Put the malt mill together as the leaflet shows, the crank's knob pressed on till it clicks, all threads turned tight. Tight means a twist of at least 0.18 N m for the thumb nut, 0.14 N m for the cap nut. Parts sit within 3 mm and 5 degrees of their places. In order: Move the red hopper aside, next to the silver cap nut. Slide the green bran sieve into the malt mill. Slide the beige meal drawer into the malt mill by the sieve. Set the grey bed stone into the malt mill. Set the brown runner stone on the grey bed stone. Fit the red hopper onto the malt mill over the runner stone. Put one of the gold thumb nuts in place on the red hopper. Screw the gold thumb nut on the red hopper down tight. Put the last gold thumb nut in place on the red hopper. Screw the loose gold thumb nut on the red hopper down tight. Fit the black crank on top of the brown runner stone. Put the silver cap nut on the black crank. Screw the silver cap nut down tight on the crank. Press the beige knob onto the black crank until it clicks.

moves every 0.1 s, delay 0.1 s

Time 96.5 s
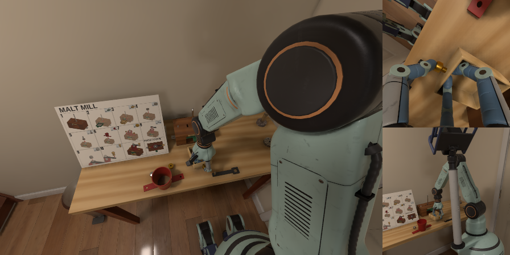C551 R517653320503599490468511594022t500472645i511510642m489509642e538519282

R500499502501500500500
R498500510502500500500i500486496m499486497
R496501519503499500500
R496501523
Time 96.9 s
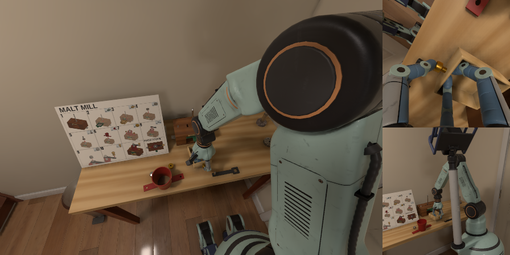C551 R516653323503600492468509594022t500472646i511509642m489509642e537520284

R496500522
R500500515
R503500508
R502501505502501501500
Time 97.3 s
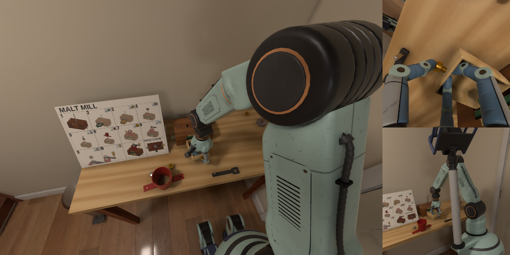C551 R516654331503600493467508594022t500472646i511509642m489509642e537523287

R499501506503502501500
hold
Rt500519493i490492493m509492493
R500500500
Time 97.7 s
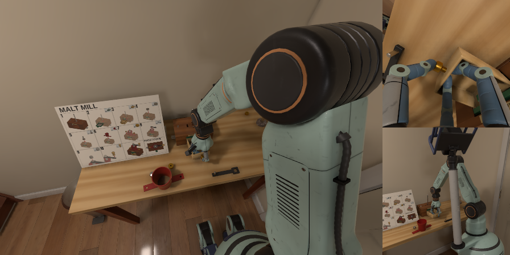C551 R516654333503600495469505595022t500472646i512509642m489509642e537523287

hold
R499500501500501500500t500517493i493490494m507490494
R496501504501504500500
R493502508502506500500
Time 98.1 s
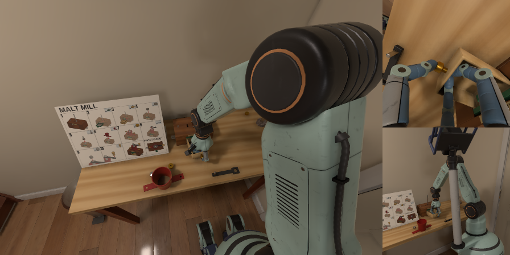C551 R515654333502600495471505596020t500473645i509511641m491511641e536523288

R491502512502507500500i495489495m505489495
R491502514502507501500
R493502516502504501500
R495501517
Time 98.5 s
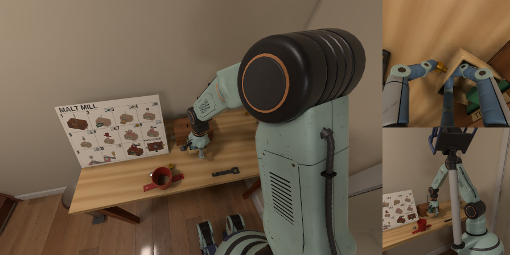C551 R511655340501600498480502598020t500473645i509511641m491511641e535526291

R496500516
R498499512i496488495m505488495
R499500506
hold
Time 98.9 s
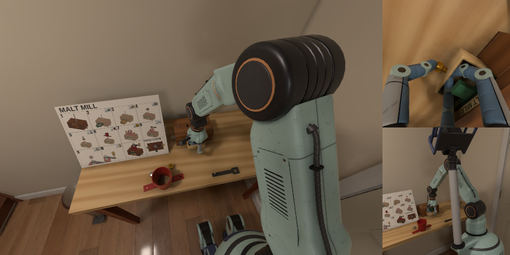C551 R510655345501600498480502598020t500473645i509510641m491511641e534528293

hold
R500499500
Rt500514495i497491497m503491497
R500500500t500505499i499497499m501497499
R500500500t500499500i501500500m499500500
R500498500
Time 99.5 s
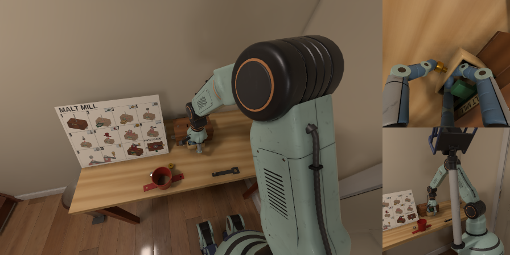C551 R510655345501600498480502598021t500472646i509511641m491511641e534528293

R500495500
R500491500t500500499i501501500m499500500
R500488500t500499499i502501500m498501500
R500485500i502501500m498501500
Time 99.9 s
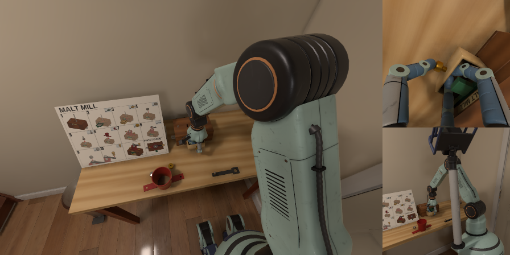C551 R510653345501600498480502598025t500470646i510512641m490512642e535526291

R500485498501500500500
R502491491510500499500t500503500
R504495483520500499500
R505501479520499499500i498500499m501501499
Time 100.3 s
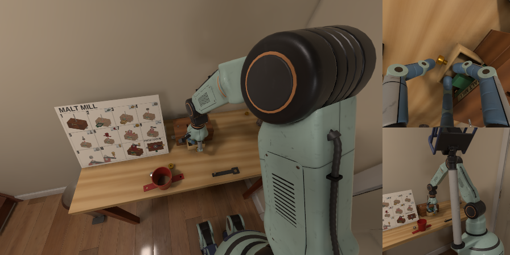C551 R511648342502600509480492598028t500471645i514513642m487513642e537520283

R503506483516499499500t500499501i507502502m493502502
R501509491511499500500t500498501i510502504m489502504
R500509496508499500500t500498501i510502504m489502504
R501509499506500500500i507501503
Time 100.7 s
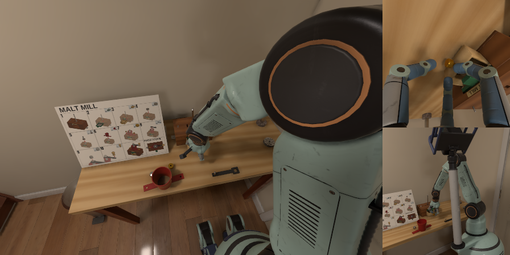C551 R512651337502595530478471593036t500471646i520514645m480514645e537518279

R500509501506500501500m496501501
R499507507506500501500
R497506513506499501500i502501500
R496503519506499502500
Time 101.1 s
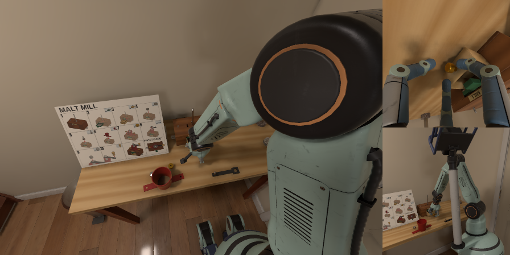C551 R511654339501593538478463590043t500470646i525515647m475515646e534520282

R496501521505500502500
R496500519
R496499517
R497499513
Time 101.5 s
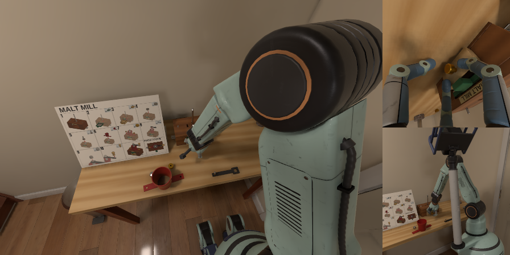C551 R509655347499590543479458588044t500470646i526515646m475515646e533522285

R499499509
R499499505
Rm499502501
R500500503
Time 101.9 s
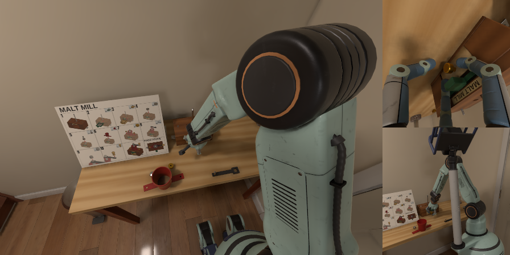C551 R509655350499590543479458588042t500470646i526512646m474512646e533523286

Ri500504501m499504501
R500500501i499505501m499505501
R502495493i499506501m499506501
R505488482t500494500i504509500m494509500
R509478467500499499500t500486500i513509500m488509500
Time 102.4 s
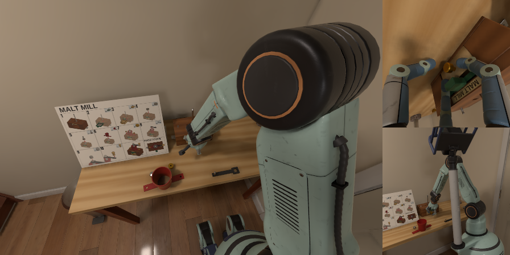C551 R509653348499590543478458588045t500470646i526516647m474516647e535520282

R512470456t500488500i511505500m489505500
R519466452498498499500i507501500m494502500
R526464453497497498500
R533466460496495497500
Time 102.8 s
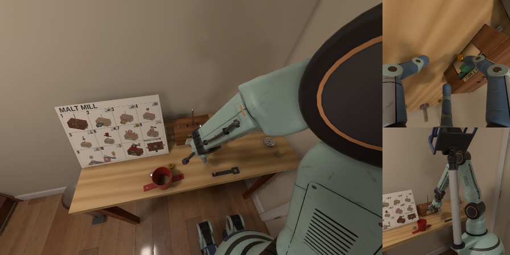C551 R516639329499590543475458588070t500457647i537522647m463522647e548509260

R537469468495493496500
R539474478494492496500
R540480487493491496500
R541483493493491496500
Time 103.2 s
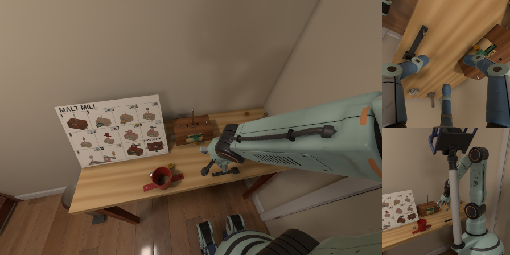C551 R532626317499593537464465587070t500457647i537521647m463522647e557506237

R544486501494490496500
R548490508494488496500
R551494514493487496500
R556498522492486495500
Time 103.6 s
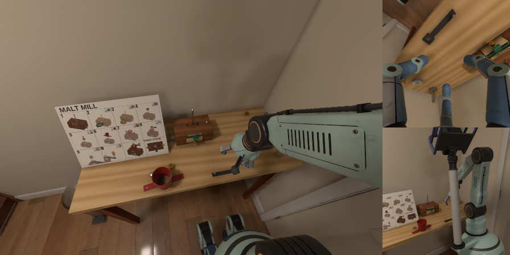C551 R552621318499596528449475582070t500457647i537521647m463522647e551506235

R560502528492485495500
R560506533492484495500
R558510535492485496500
R557515537492485496500
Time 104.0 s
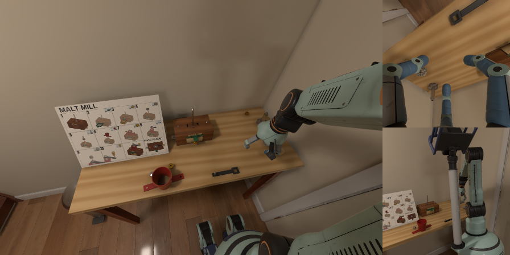C551 R577623330499599516430488570070t500457647i537521647m463522647e554508259

R554520538493485497500
R550525539493486497500
R546530537494488498500
R538536531495490498500
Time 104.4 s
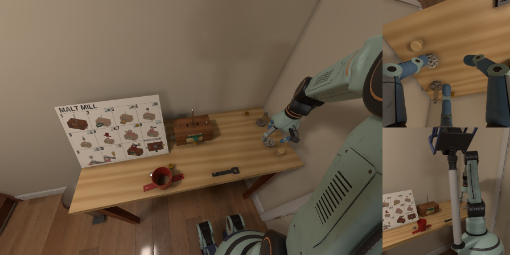C551 R600632346499600504416497554070t500457647i537521647m463522647e568520285

R527536522497492498500
R514531513499496499500
R505523505
R501512501
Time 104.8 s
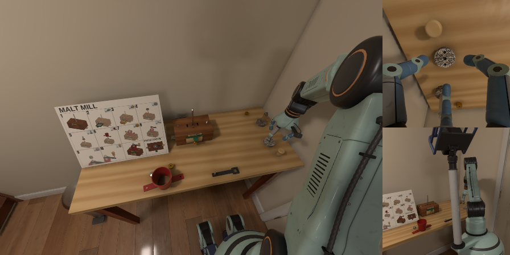C551 R609646354500600499411500546070t500457647i537521647m463522647e575530296

hold
hold
R501513502500497500500
R501525503500496500500
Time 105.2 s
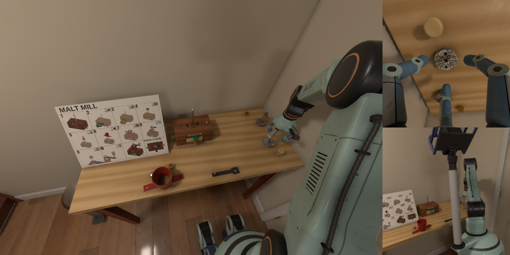C551 R609648355500600500411500546070t500457647i537521647m463522647e576531297

R501526503
R500520501500499500500t500505500i495497500m504497500
R500514500
R500509500t500505500m504497500
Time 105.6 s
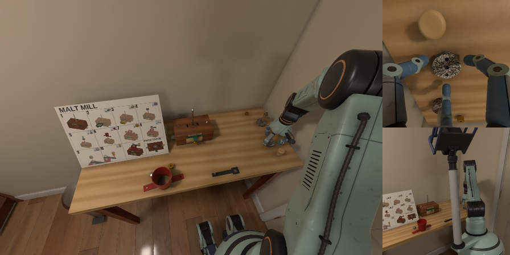C551 R610658355500600500410500543065t500459647i535520647m465521647e578536301

Rt500504499i494497498m506496498
Rt500501500i499499500m501499500
R500500500i501500500
Rt500510501i492495501m508495501
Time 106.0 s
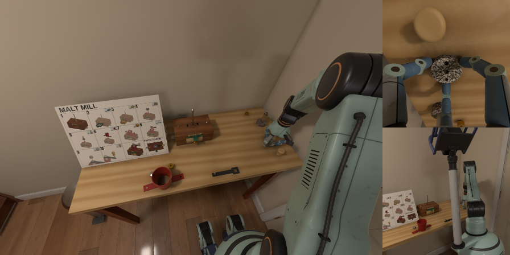C551 R610660355500600500410500543057t500463646i532518647m468518647e578536302

Rt500504499i495497499m505497499
Rt500500499i499500500m501500500
Rt500507498i491495497m509495497
Rt500514496i483491494m517491494
Rt500519494i478487490m522487490
hold
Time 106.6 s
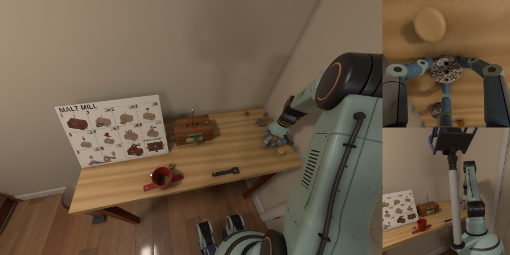C551 R610660355500600500410500543051t500466646i529517647m471517647e578536302

Rm521487491
Ri479488491
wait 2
R497489500
R492476501
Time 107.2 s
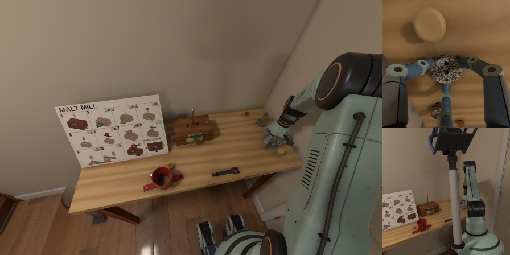C551 R609660355500600500410500543050t500467646i529516646m471516646e577535301

R477466503500499500500
R461461505
R451461507500498500500
R447463507
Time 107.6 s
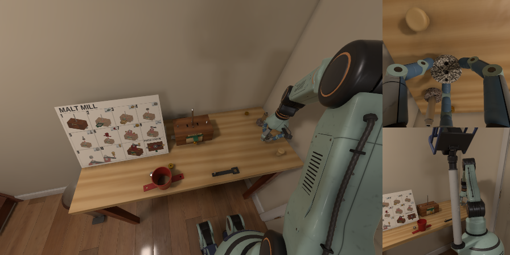C551 R600647357500600500409500542050t500467646i528516646m471516646e571529296

R444465507500498500500
R442467508
R442469508499498501500
R442470508499498501500
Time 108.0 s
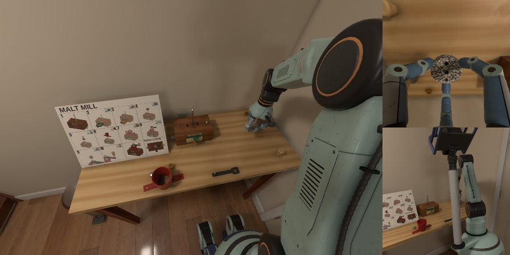C551 R572629361501600500408501539050t500467646i528516646m471516646e557520287

R441471509500498501500
R440472509500498501500
R440474509500498501500
R439475509500498501500
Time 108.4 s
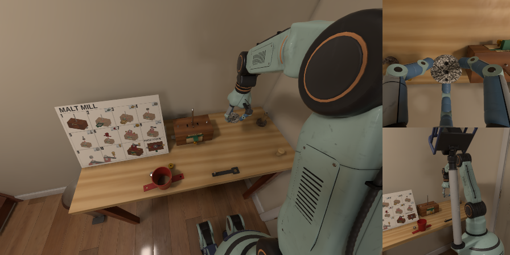C551 R546617364501600500407501536050t500467646i528516646m471516646e549519284

R438477509500498501500
R439480508500498501500
R443484508500498501500
R449489507500498501500
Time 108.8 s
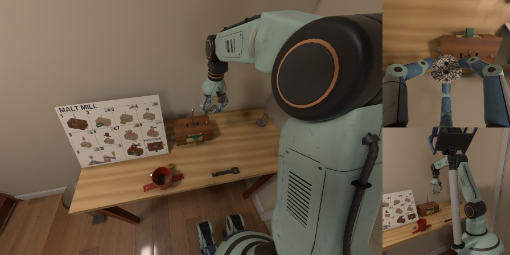C551 R519607368501600500406501533050t500467646i528516646m471516646e541522288

R463498505
R478506503500499501500
R490506502i480487491
hold
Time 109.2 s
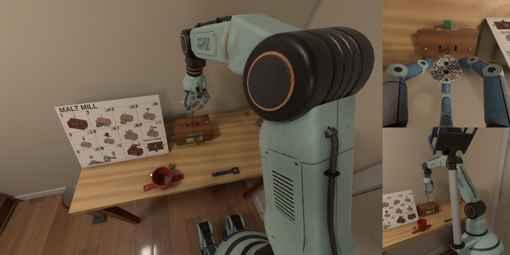C551 R505607370501600500405501532050t500467646i528516646m471516646e536525291

hold
hold
R501502500
R501505501
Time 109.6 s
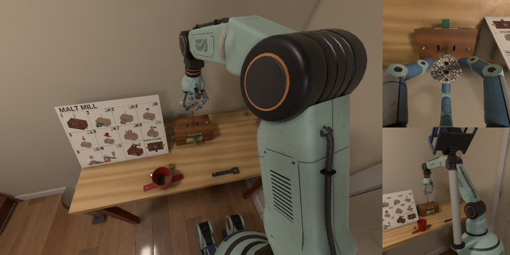C551 R505607370500600500405500532050t500467646i529516646m472516646e536525291

R501507501500499500500
R500507500
R500507500
R500506500
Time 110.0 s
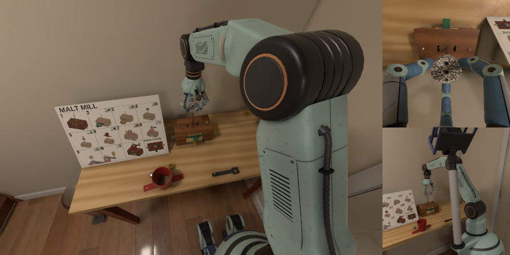C551 R505610370500600500405500531050t500467646i529516646m472516646e536526292

R500504500
hold
hold
hold
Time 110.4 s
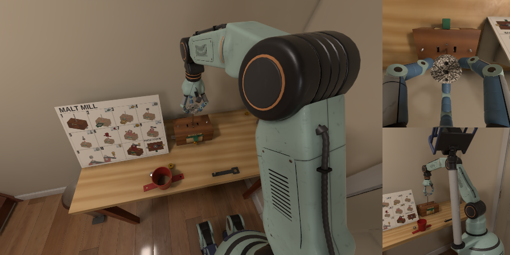C551 R505612370500600500405500531050t500467646i529516646m472516646e536526292

R500506500
R500514500
R500521500
R500525500
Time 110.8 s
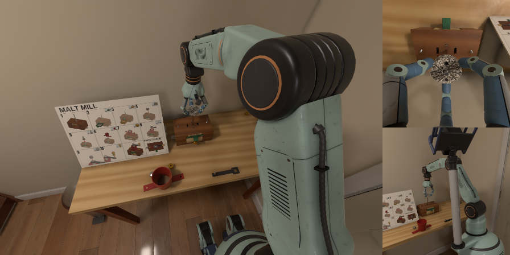C551 R505617370500600500405500531050t500467646i529516646m472516646e536527293

R501528500
R501528500
R500525500
R500521500
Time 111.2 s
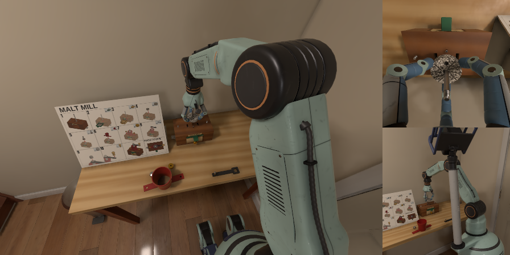C551 R505629370500600500405500531050t500467646i529516646m472517646e534530296

R500516500
R500512500
R501509500
R501507500
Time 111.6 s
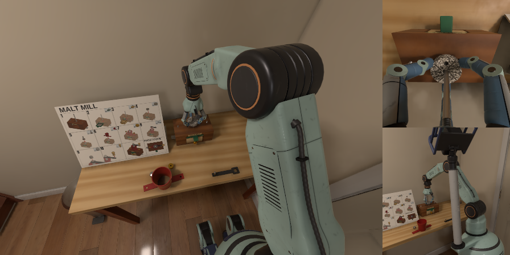C551 R505635370500600500405500531050t500467646i529516646m472517646e534532298

hold
R500501500
hold
Rm520486491
Rt500513496i484490494m515489494
Rt500504499i494497499m505496499
Rt500499500i501500500m499501500
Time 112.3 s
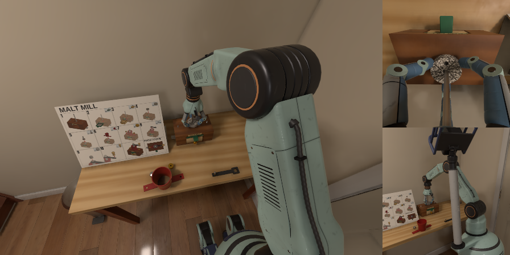C551 R505636370500600500405500531050t500467646i529516646m471516646e534532299

Rt500497500i503501500m498502500
Rt500495500i504502500m496503500
Rt500491500i508505500m492505500
Rt500493500i506504500m493504500
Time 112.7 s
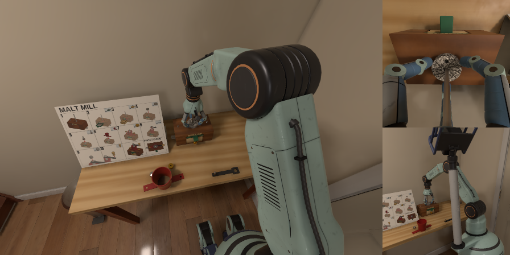C551 R505636370500600500405500531059t500462646i533518647m468519647e534532299

Rt500497500m496502500
Ri501501500
hold
hold
R500489500t500512500i489494500m510494500
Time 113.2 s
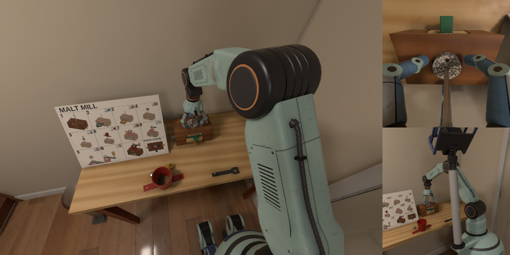C551 R505636370500600500405500531070t500457646i537521647m463522647e534532299

R501475500
R502460500t500512500i489494500m511494500
R505449501500501500500t500503499i496498499m504498499
R512442502t500508498i490494497m510494497
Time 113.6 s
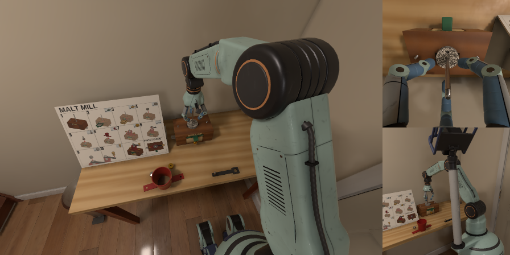C551 R506619371500600501405500531044t500470646i526515647m474515647e536527294

R520442504t500502500i497498499m503498499
R532448507499502500500t500507498i491495497m509495497
R544458509t500500501i499500500m501499500
R554473511500502500500t500498501i503502502m497501502
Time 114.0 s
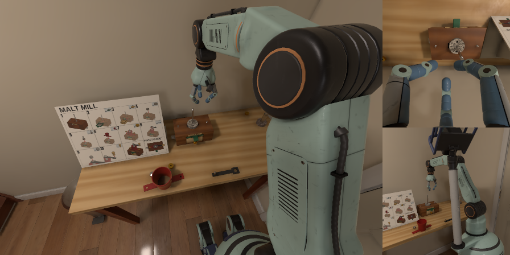C551 R520597373500600500406500533029t500476645i519511644m481511644e542523290

R560487512500503499500
R562500512500504499500
R563509512500503499500
R563516512500503499500
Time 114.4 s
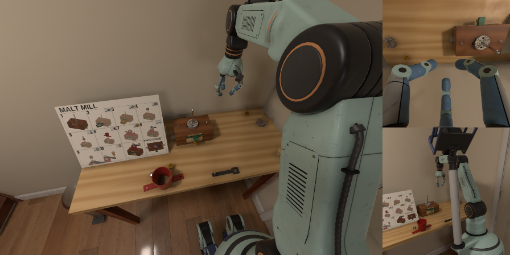C551 R547595378500600500407500537038t500473646i523514647m477513647e551524292

R560521512500503499500
R558526512500503499500
R558529512500503499500
R557531512500503500500
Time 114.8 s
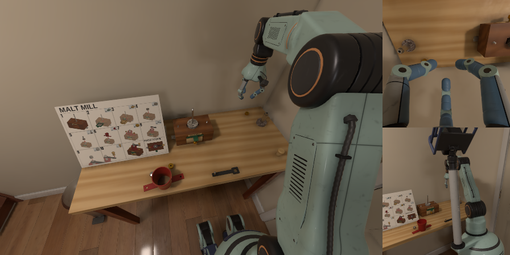C551 R573606384500600500409500542038t500473646i523514647m476513647e560529299

R555532511
R554534511501502499500
R552535510501503499500
R547534509500503499500
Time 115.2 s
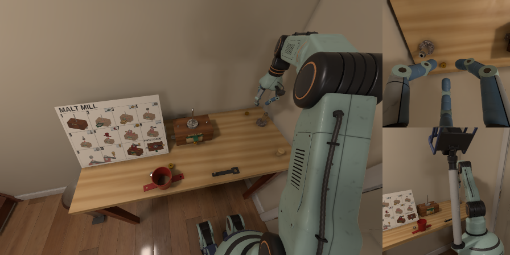C551 R594619388500600500410500545038t500473646i523514647m476513647e569537305

R541532508
R527526506501501499500
R514520503
R505511501
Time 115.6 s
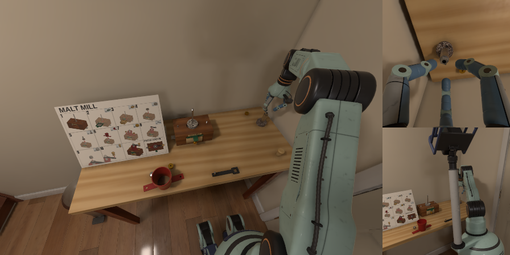C551 R610632391500600500412500547038t500473646i523514647m476513647e578549312

hold
hold
hold
R499512501500502500500
R500524502500503500500
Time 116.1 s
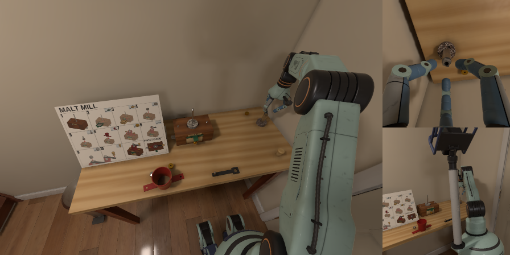C551 R610634391501600500412500547038t500473646i523514647m476513647e579550313

R500526501500502500500
R500521500t500504500i495497500m505498500
R500514500
R500509500t500504500m504498500
